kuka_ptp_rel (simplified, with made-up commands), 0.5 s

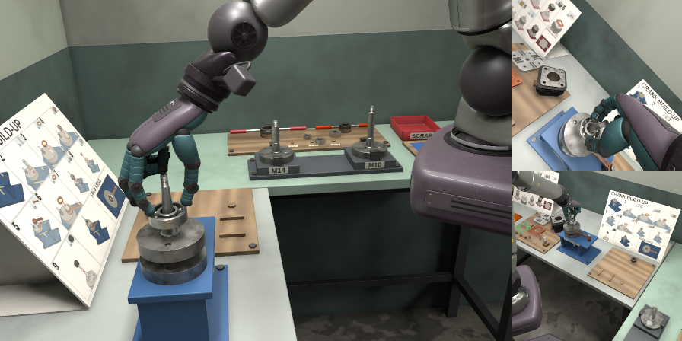R joints -53 25 -3 102 5 15 -4, 394 430 210, 0 1 -100, 64 77 1, 36, tips 15 21 125, 24 71 126, 6 74 127, -10 40 66, -21 39 59. Torso joints 709. Base. Camera -17 837 491, 50 -77 -40, -84 -53 -4

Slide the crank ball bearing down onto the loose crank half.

PTP_REL {A1 0.32, A2 0.23, A3 0.21, A4 -0.83, A5 0.11, A6 1.40, A7 -0.14}
GRIP(25.0)
SET_thumb({thumb_x -0.1, thumb_y 3.1, thumb_z -0.5})
SET_index({index_x -0.8, index_y -5.8, index_z -0.8})
SET_middle({middle_x 0.0, middle_y -1.6, middle_z -0.4})
SET_ring({ring_x 0.1, ring_y -0.1, ring_z 0.8})
SET_little({little_x -0.3, little_y 0.0, little_z 0.6})
